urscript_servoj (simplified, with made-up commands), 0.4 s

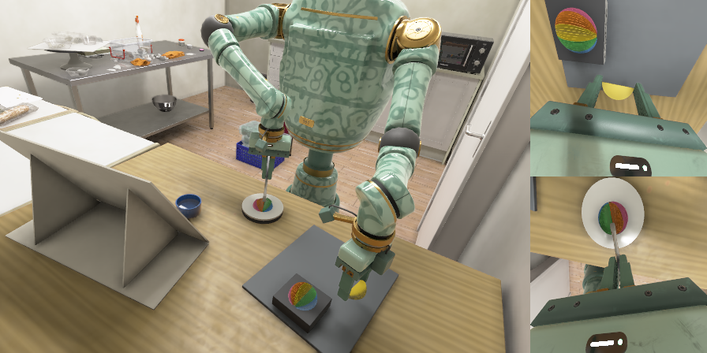R joints 91 -1 -117 87 -111 74 30, 385 41 89, 0 0 -100, 60 -80 0, 6. L joints 46 17 4 56 145 126 -154, 542 407 72, 0 0 -100, -99 12 0, 56. Torso joints 450. Base. Camera 967 501 554, -66 -53 -54, -66 75 7
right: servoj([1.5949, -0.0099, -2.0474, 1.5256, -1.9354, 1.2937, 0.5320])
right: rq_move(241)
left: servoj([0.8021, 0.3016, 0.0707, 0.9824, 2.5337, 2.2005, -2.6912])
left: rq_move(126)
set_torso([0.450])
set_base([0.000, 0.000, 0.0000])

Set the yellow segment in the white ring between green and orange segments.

right: servoj([1.6063, 0.0102, -2.0487, 1.5774, -1.9486, 1.2935, 0.5644])
right: rq_move(255)
left: servoj([0.8033, 0.3015, 0.0716, 0.9796, 2.5342, 2.1983, -2.6911])
left: rq_move(129)
